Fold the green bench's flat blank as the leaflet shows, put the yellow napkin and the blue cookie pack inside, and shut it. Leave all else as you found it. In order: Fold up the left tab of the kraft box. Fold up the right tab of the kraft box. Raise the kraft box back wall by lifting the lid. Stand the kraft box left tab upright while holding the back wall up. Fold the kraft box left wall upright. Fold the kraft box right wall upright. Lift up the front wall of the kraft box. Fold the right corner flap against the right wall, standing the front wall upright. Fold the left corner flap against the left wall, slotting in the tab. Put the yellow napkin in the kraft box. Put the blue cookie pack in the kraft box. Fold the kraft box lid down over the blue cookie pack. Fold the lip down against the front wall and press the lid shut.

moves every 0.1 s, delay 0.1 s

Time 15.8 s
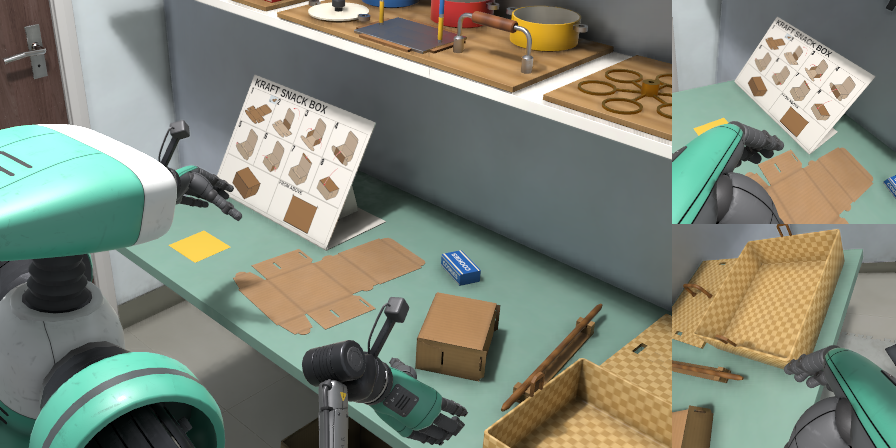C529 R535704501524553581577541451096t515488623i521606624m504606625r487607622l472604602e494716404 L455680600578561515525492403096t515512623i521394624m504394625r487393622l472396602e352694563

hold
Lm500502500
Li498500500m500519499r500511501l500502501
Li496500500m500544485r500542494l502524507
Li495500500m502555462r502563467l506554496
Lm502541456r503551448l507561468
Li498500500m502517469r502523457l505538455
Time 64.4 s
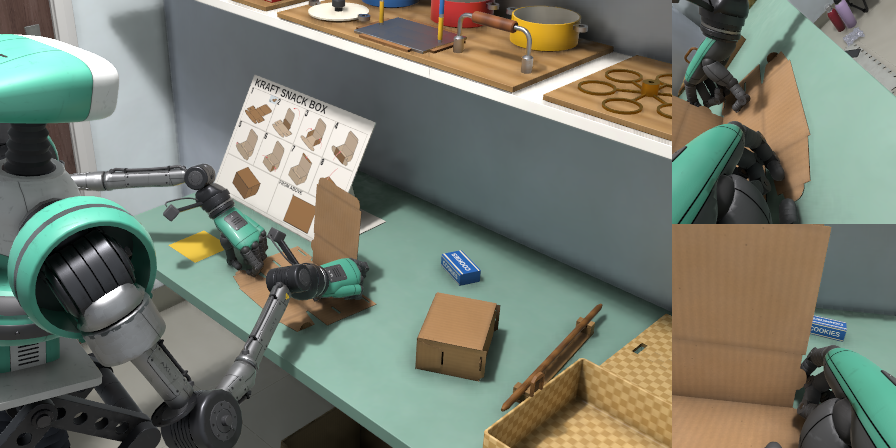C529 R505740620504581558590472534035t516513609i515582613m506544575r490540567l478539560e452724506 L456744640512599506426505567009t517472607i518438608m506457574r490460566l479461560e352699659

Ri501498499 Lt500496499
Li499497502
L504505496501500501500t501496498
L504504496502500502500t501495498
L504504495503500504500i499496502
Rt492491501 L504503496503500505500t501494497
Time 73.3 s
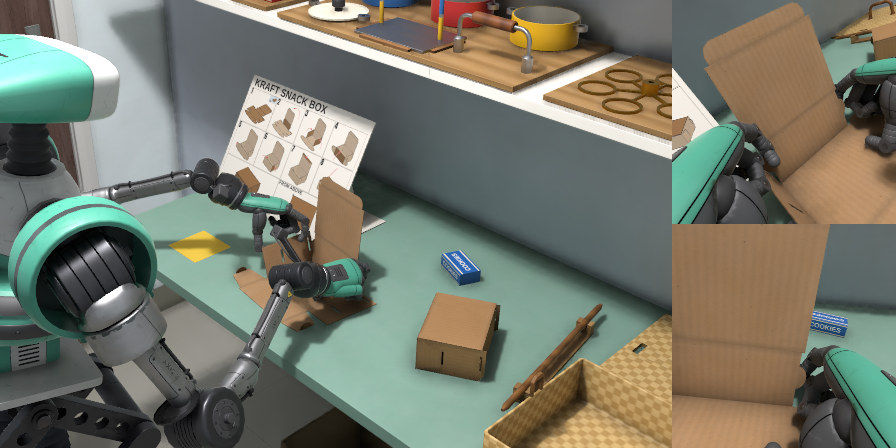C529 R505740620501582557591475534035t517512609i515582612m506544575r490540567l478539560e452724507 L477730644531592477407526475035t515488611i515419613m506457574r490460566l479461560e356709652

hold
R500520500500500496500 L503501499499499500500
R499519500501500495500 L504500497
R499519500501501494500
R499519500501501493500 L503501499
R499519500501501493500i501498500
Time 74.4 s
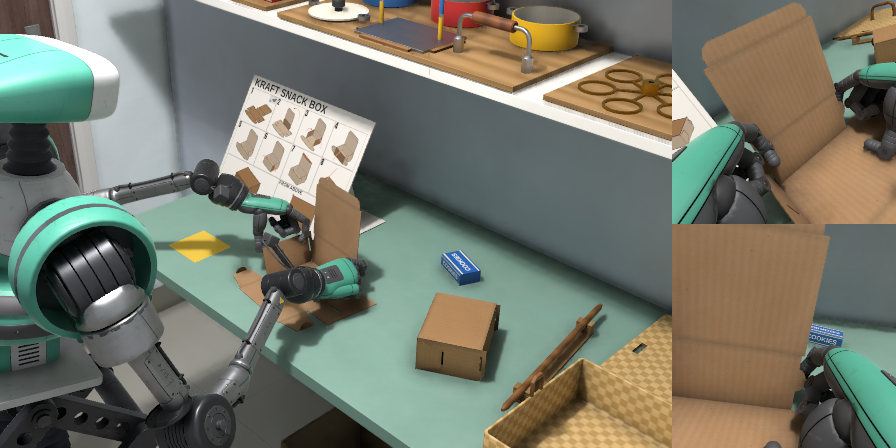C529 R505739620510579560587464533036t517513609i515584614m506544575r490540567l478539560e449725505 L477730643532592477407526474035t513488611i515419613m506457574r490460566l479461560e357709651

R500519500502501492500 Lt505499500
R500519500501501492500i501494498
R500519500502501492500
R499520500502501492500i501494498
R500520499502501493500t490492500
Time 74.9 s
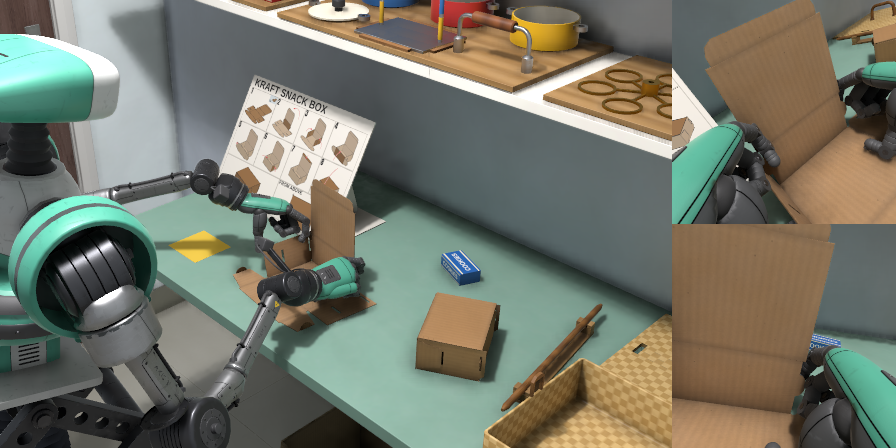C529 R505738620515577562585458532035t517512610i515581612m506544575r490540567l478539560e447726504 L477730643532592477407526474035t515488612i515419613m506457574r490460566l479461560e357709651

hold
R501521500t490491500
Ri501495498
hold
Ri501494498
L503501499
L504500498
L505500497
L505500496
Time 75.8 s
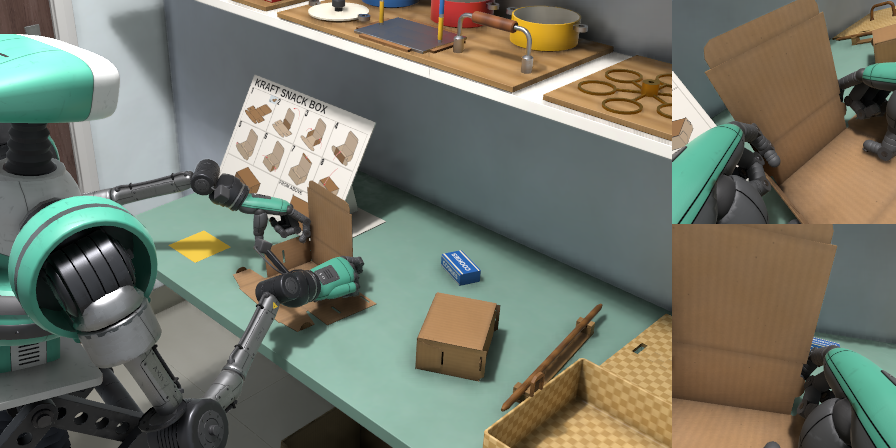C529 R504738620516577562584456532035t517513610i515582612m506544575r490540567l478539560e446726504 L477730642532592477407526474035t515488612i515419613m506457574r490460566l479461560e357709651

L505501496t503498499
L504501497
Ri502493498 L504501498
hold
hold
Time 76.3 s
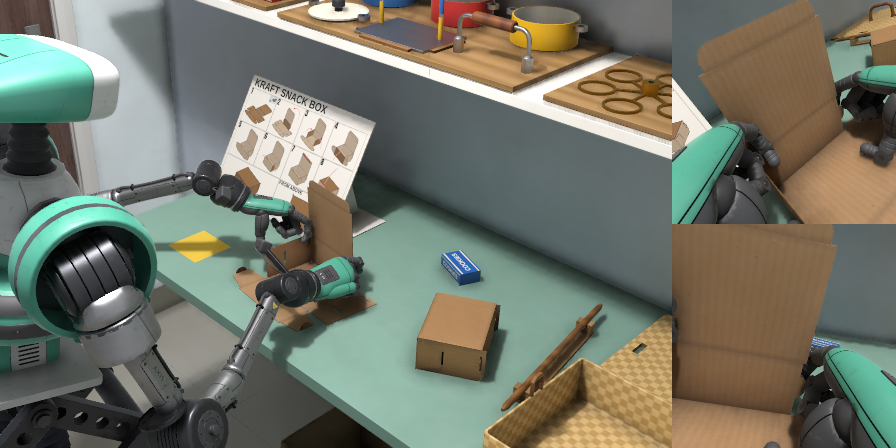C529 R504738620516577562584456532035t517513610i515582612m506544575r490540567l478539560e446726504 L478730641532592477407526474035t514488611i515419613m506457574r490460566l479461560e358710651

hold
R502522501499501500500 L499492505t503494495i501505495
R504521501497501506500 L496483509500500500500t502489495i501510495
R504509502498501505500i501493498e505498502 L498476506503504500500t500493499i500506499m500499499r500500499l500500499
R506496499i500494499 L503477499505508500500t501485495i503515493m500500497r500500497l500500497
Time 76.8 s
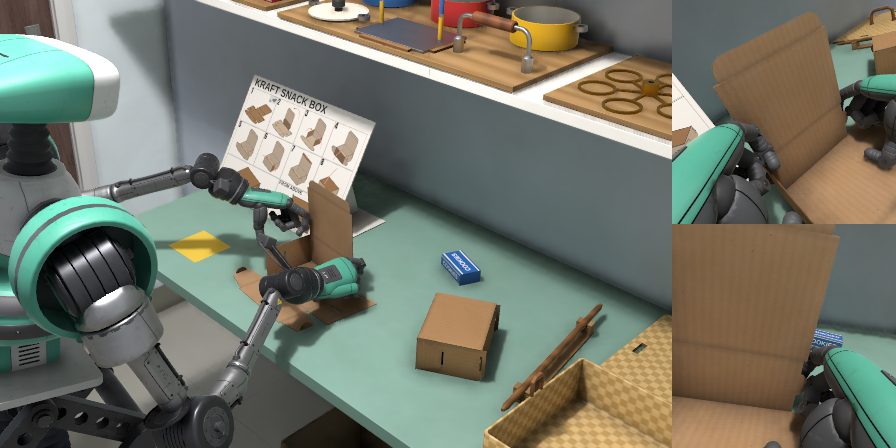C529 R505739620510579560587464533034t517512610i516580611m506544575r490540567l478539560e448726505 L477725643532592477407526475024t516481607i516426608m506457574r490460566l479461560e358708652

R514489488500500497500 L507485493507513501500t500501499i500502499m500500501r500499500l500501500
R522486476500498496500i499498500 L508495490509515501500t500501498i500502498m500500501r500500501l500500501
R518489476497492495500t502503501i499504502 L508501489510516501500t500504501i499494502m500500502
R509495484493487494500t506507501i499506502 L507503490510517501500
R501500492490484493500t507507501 L507503491510517501500
